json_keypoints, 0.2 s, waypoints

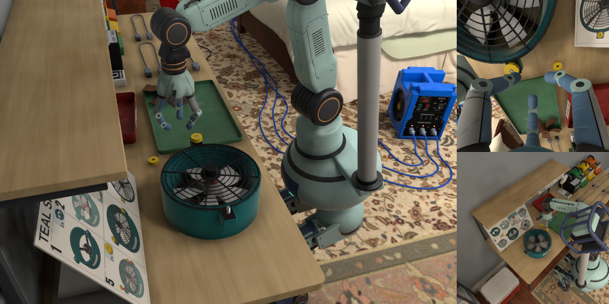R 404 77 160, -1 -1 -100, 72 -70 -1, 45, tips 0 -31 146, 27 15 147, -26 15 147. Base. Camera 529 974 772, -22 -75 -62, -96 27 1
{"arm": {"points": [405.7, 77.5, 280.2, 380.7, 99.4, 160.4, 427.5, 54.2, 160.1], "thumb": [0.0, -30.5, 146.2], "index": [26.6, 15.0, 146.6], "middle": [-26.4, 15.2, 146.7]}, "base": [0.0, 0.0, 0.000]}

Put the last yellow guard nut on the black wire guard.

{"arm": {"points": [427.1, 65.9, 279.8, 395.0, 73.3, 159.9, 457.5, 56.1, 159.6], "thumb": [0.0, -31.3, 146.2], "index": [26.3, 14.7, 146.6], "middle": [-26.0, 15.2, 146.7]}, "base": [-0.1, 0.2, 0.000]}
